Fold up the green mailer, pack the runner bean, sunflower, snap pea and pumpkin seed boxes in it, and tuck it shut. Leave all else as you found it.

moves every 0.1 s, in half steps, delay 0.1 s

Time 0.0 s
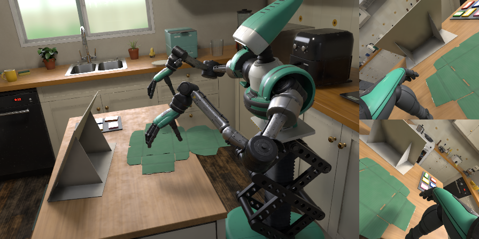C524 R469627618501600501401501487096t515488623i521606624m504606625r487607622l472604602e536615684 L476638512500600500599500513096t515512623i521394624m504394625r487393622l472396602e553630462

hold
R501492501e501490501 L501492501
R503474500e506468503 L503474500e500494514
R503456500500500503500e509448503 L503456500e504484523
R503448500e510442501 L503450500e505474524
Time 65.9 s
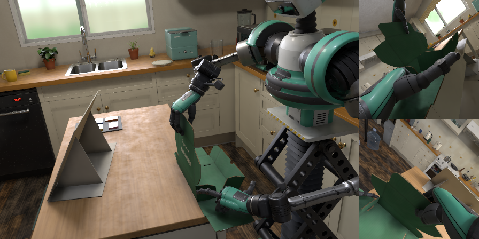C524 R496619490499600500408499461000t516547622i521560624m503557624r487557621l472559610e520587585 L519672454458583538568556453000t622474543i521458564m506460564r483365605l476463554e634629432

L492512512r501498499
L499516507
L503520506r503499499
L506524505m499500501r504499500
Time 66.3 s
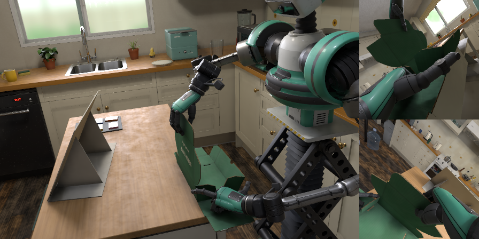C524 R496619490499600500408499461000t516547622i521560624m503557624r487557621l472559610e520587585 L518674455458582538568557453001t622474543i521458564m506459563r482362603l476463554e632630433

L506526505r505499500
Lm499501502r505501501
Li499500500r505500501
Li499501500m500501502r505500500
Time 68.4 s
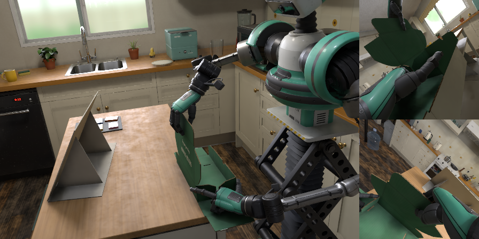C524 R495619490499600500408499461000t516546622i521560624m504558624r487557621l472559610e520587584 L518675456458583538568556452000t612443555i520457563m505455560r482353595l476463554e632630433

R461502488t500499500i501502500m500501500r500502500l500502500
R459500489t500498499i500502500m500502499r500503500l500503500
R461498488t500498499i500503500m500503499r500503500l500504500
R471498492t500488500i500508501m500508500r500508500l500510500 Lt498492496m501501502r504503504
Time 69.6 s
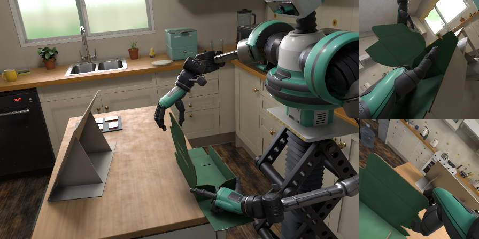C524 R483619510500600500407500464042t515518624i521576625m503574625r487575622l473577609e529583602 L518675456458583537568556453000t612437545i521457563m506454560r480355597l476463554e632630433

R469508583500484500500e553476566
R471514563501476499500
R474516542501470499500
R478518526500466500500
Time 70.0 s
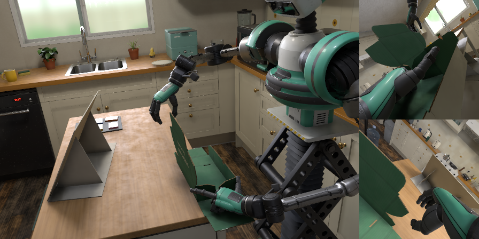C524 R477621526500600500413500451041t515519624i521575625m503574625r487575622l473577609e538579613 L518675456458583537568556453000t612437545i521457563m506454560r480355597l476463554e632630433

R479518519500466500500
R479518519501466501500
R479518519501466501500
R482516516500468500500
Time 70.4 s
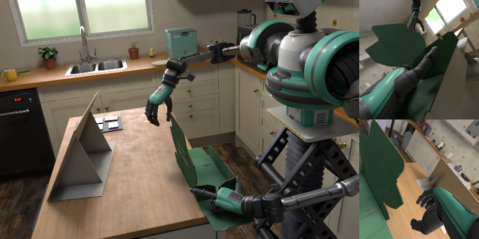C524 R473625530500600500428500431040t515519624i521575625m503574625r487575622l473577609e540578615 L518675456458583537568556453000t612437545i521457563m506454560r480355597l476463554e632630433

R485514513500472500500
R489510509500480500500
R493506504500490500500
R496502502500496500500
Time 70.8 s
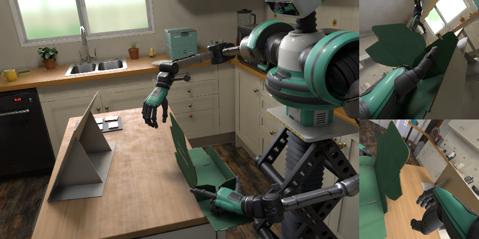C524 R470628533500600500442500419040t515519624i521575625m503574625r487575622l473577609e540579614 L518675456458583537568556453000t612437545i521457563m506454560r480355597l476463554e632630433

R497500500500498500500
hold
hold
Rt508506500i500508500m501493500r500493500l500493500
Rt514515500i500515500m500492501r499491500l499487500
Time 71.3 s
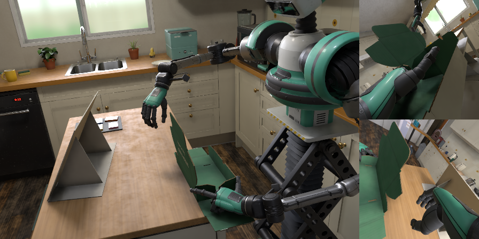C524 R470628533500600500443500418040t515519624i521575625m503574625r487575622l473577609e540579614 L518675456458583537568556453000t612437545i521457563m506454560r480355597l476463554e632630433

Rt514527494i500515500m501487495r499486496l500487499
Rt512532486i501515499m501487494r500487496l501487498
Rt508532483i502515498m501487494r501487495l503488497
Rt505528479i502515497m500488493r502488494l503489496
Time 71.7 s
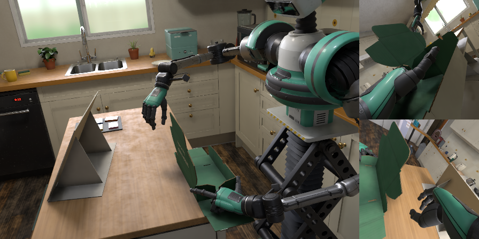C524 R470628533500600500443500418012t531549616i521593625m505559620r487559618l473560608e540579614 L518675456458583537568556453000t612437545i521457563m506454560r480355597l476463554e632630433

Rt502523479i502514496m500488492r502488493l504489496
R500502500t500519482i501514495m500489492r502489493l504490495
Rt500514486i501514494m501490491r501489492l504490494
Rt500508493i501514494m500490491r501490492l504491494
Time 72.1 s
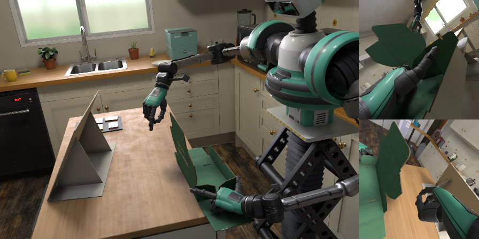C524 R470628533500600500443500418000t535575595i524609621m505546613r489546611l477548603e540579614 L518675456458583537568556453000t612437545i521457563m506454560r480355597l476463554e632630433

Rt500504498i501513493m500491491r501490491l504491493
Rt502501499i501513492m500492490r501491491l504492493
Rt506500496i501510493m500492490r501492490l505492493
Rt503500497i501509493m500493489r501493490l508495492e503516497
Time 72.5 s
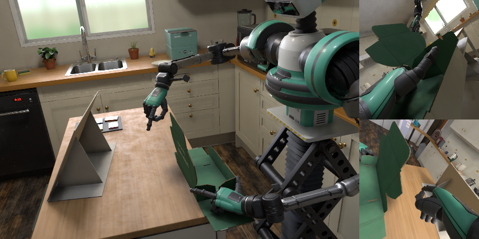C524 R470628533500600500443500418000t536583589i525629611m505533599r490532599l479533593e540579614 L518675456458583537568556453000t612437545i521457563m506454560r480355597l476463554e632630433

Rt503500498i501507494m500494490r501493490l508497493e504532493
R499500499t502499499i501505494m500497492r501494489l506497493e507544490
Rt500499500i501505495m500499494r501496491l505498494e507548487
Rt499500500i501505494m500500495r500498492l505500495e507548484
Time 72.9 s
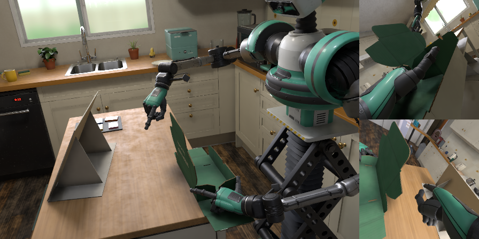C524 R470628533500600500443500418000t541583585i526637604m505527588r492525587l482529586e541587612 L518675456458583537568556453000t612437545i521457563m506454560r480355597l476463554e632630433

Rt498500501i501506494m500501496r500499494l505500495e508552480
R499500501t498500501i500504495m500501496r500500495l504500496e511560474
Rm500501496r499500495l504500496e512564467
Rm500502496r499501495l504500496e511566459
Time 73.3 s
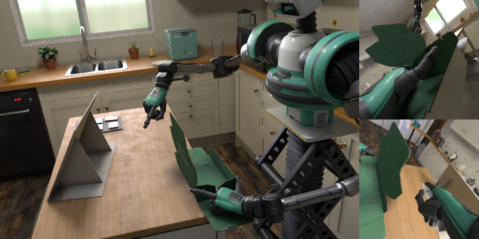C524 R470628533500600500443500418000t538583586i527643598m505528582r493524580l482527581e543600607 L518675456458583537568556453000t612437545i521457563m506454560r480355597l476463554e632630433

Rm500502496r499501496l503500496e510564452
Rm500502496r500501496l503500496e510562446
R497502500m500502496r500502496l502500496e511560439
Rm500502496r499502496l502500496e511556433
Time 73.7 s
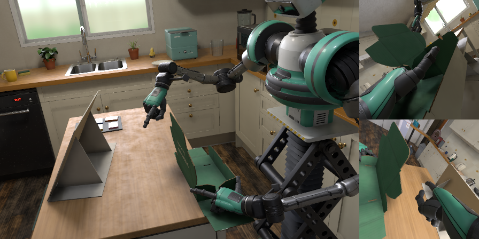C524 R470628533500600499443500418000t538583586i527644597m505530577r492525574l483527577e546613595 L518675456458583537568556453000t612437545i521457563m506454560r480355597l476463554e632630433

Rm500502496r499502497l502500496e506538450
Rm500502496r499502497l502501496
Rm500502496r499502497l502501496
Rm500503497r499502497l502501496
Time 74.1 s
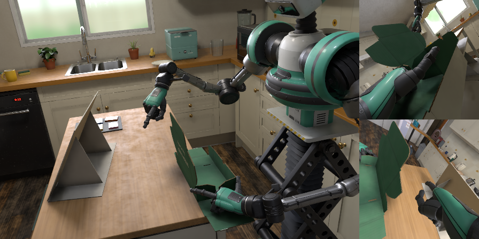C524 R470628533500600500443500418000t538583586i527644597m505533572r492528569l482527573e546618589 L518675456458583537568556453000t612437545i521457563m506454560r480355597l476463554e632630433

Rm500503497r499502497l501501496
R499504501500498500500m500503497r499502497l501501496
R493520513501484501500m500503497r500503497l501501496 L506522505500504500500
R488538524503470500500m500503497r500503497l501501496 L507520504500506500500
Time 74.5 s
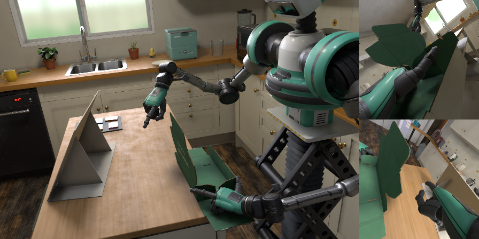C524 R470629534500600500445500417000t538583586i527644597m505536568r491530565l482528568e546618590 L518675456458583537568556452000t612437545i521457563m506454560r480355597l476463554e632630433

R485546530504464498500m500503497r500503497l501502497 L507520504501508499500
R485548533504462498500r499503497l501502497 L504520504503508500500
R485548533503462500500r499503498l501502497
R485548530503462500500r499503498l501502497 L506520503500504500500
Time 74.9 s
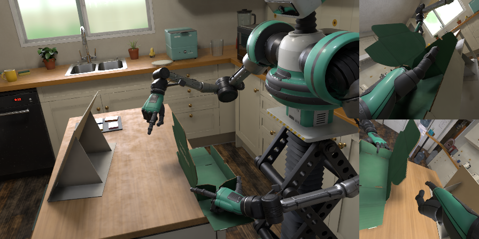C524 R467639541500600502469503405000t538583586i527644597m505540564r491534561l482530564e544616591 L518675456460582540566556450000t612436545i521457563m506454560r480355597l476463554e631631432

R485548527503462500500r499503498l500502497
R485548525504462501500l500502497
R485548519506462500500l500502497
R486548512506462500500l500502497
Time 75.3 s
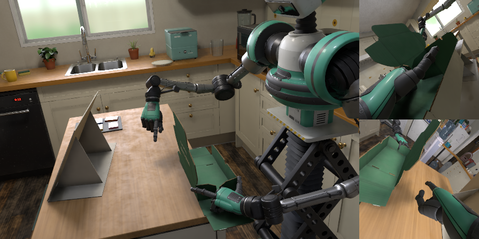C524 R465648546500600504494504400000t538583586i527644597m505540564r490538559l481532561e541613590 L518675456460583540566556449000t612436545i521457563m506454560r480355597l476463554e631630431

R487550502504462501500l500502497
R486552495504462501500l500502497
R486550489504462501500l500502497
R491548478504462501500l500502497
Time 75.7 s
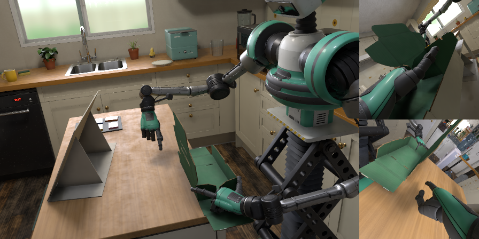C524 R462660548498600507526507404000t538583586i527644597m505540564r490538558l480535557e532609582 L518675456460583540566556449000t612436545i521457563m506454560r480355597l476463554e631630431

R510540454501468501500l500502498
R529530440501474501500l500502498
R547516467
R555504503
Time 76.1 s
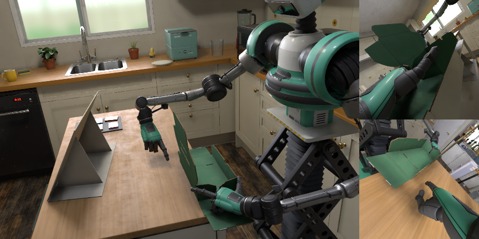C524 R465668538496600508546509412000t538583586i527644597m505540564r490538559l479537555e532612578 L518675456460583540566556450000t612436545i521457563m506454560r480355597l476463554e631630431

R560498515500504500500
R561498508499508499500 L503520503
R559498495499514499500
R559500481497518497500i502501500
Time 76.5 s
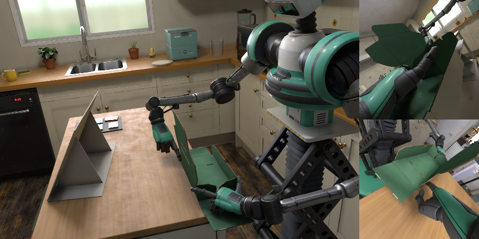C524 R479667540495600508543509410000t538583586i525643598m505540564r490538559l479538554e544618588 L518675456460583540565556449000t612436544i521457563m506454560r481355597l476463554e631630431

R553502467496522496500i504502498
R545506460493526496500i506505495
R534512455487528496500i506506492
R523514453484530496500i503505494
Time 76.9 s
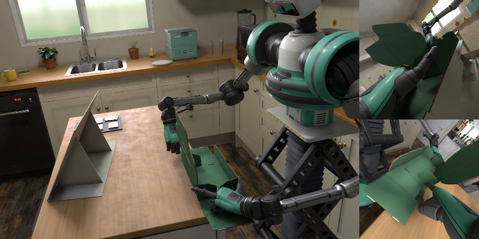C524 R490668533498600504526504404000t538583586i530643597m505540564r490538559l479538554e555623590 L518675456460583540565556449000t612436544i521457562m506454560r481355597l476463554e631630431

R507514455484532496500i498504495
R497514462486530498500i492504494
R495510476491518497500i490504494
R496502496i490504494
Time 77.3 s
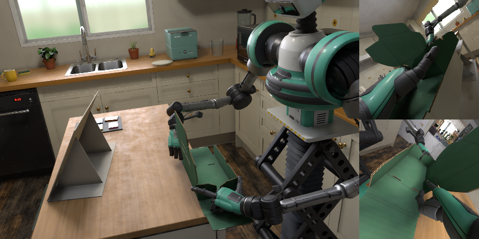C524 R492671525500600495507495400000t538583586i531647593m505540564r490538559l479538554e560626588 L518675456460583540565556449000t612436544i521457563m506454560r480355597l476463554e631631431

R505496527503500500500i490504494 Lt499501508m499502501r505500500
R516494559507500501500i490504494 Lt499503509
R521494586507502501500i495502497e537486548
R521496600506504500500i503500501e543482551 Lt498501507i500501501m499501502r505500501
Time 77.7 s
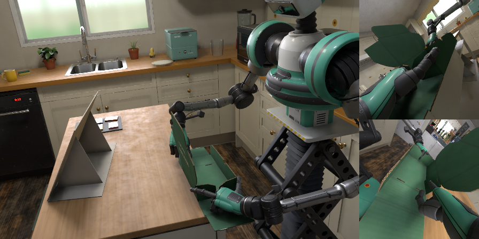C524 R494670532500600496505496400000t538583586i520650587m505540564r490538559l479538554e565624595 L518675456460583540566556450000t612438550i521457563m505454560r478355597l476463554e631630431

R524498603506504500500i507497505 Lt498501507r506501502
R531500601504506498500i507495508 Lt499501507
R550504590501508499500i504497505
R570508574499512499500
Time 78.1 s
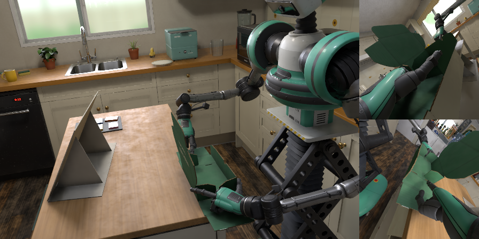C524 R501669554499600498501498400000t538583586i526646594m505540564r490538559l479538554e578619606 L518675456460583540566556450000t612442555i521457563m505454560r478355597l476463554e631630431

R588512547493514499500e610482518
R594516517492514500500e615488498
R578514475492512500500
R553510443493508499500
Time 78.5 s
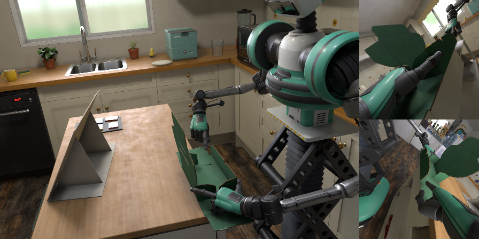C524 R520672561498600493491493401000t538583586i527645595m505540564r490538559l479538554e601616607 L518675456460582540566556450000t613443556i521457563m505454560r478355597l476463554e631630431

R525504453494504497500
Ri501502498
hold
Ri500500499
